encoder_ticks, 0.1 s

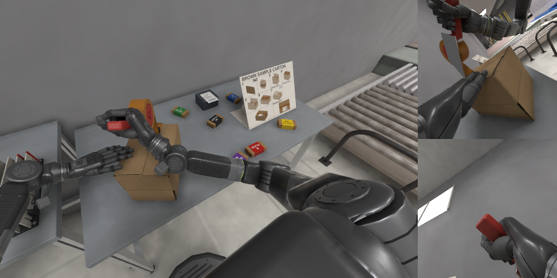R joints 33 27 -52 106 72 28 1, 487 22 390, 49 87 10, 38 -32 87, 0, tips 31 60 109, 20 44 115, 5 32 76, -9 27 75, -24 28 74. L joints 48 26 -42 65 105 -70 -76, 526 77 135, 3 -43 -90, -5 90 -43, 30, tips 55 -104 74, 27 -144 95, 4 -155 100, -18 -146 96, -40 -123 85. Torso joints 339. Base. Head -32 46. Camera 64 -42 671, 58 -37 -73, -53 -85 1
2427,2353,1458,3256,2865,2361,2058,0,31,60,109,20,44,115,5,32,76,-9,27,75,-24,28,74,2591,2342,1566,2788,3241,1255,1186,30,55,-104,74,27,-144,95,4,-155,100,-18,-146,96,-40,-123,85,339,0,0,2048,1683,2572

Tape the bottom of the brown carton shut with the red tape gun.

2456,2373,1385,3269,2931,2423,2001,0,21,73,102,19,33,108,6,31,69,-8,26,71,-24,26,68,2594,2341,1555,2787,3226,1257,1195,26,56,-103,76,27,-140,100,4,-149,106,-18,-142,100,-40,-122,85,339,0,0,2048,1685,2571
